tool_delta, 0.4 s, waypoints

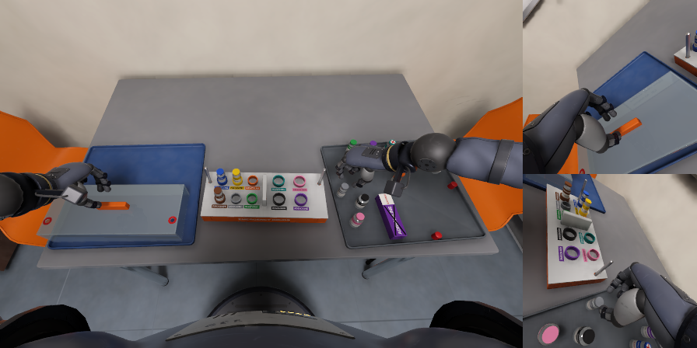R 233 558 334, 0 100 0, -76 0 66, 14, tips 15 26 124, 15 67 125, 6 44 74, -10 40 66, -22 39 60. L -382 511 263, 0 100 0, 1 0 -100, 26, tips 15 -26 124, 24 -67 125, 7 -67 126, -10 -40 66, -21 -39 60. Base. Head -1 58. Camera 1376, 0 85 53, 100 0 0

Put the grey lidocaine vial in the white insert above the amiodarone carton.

R501499533500500500502t500498500i500502500m500500500l500500500 L500500500t500501500i500500500m500500500r500500500l500500500 B500500500 E500500
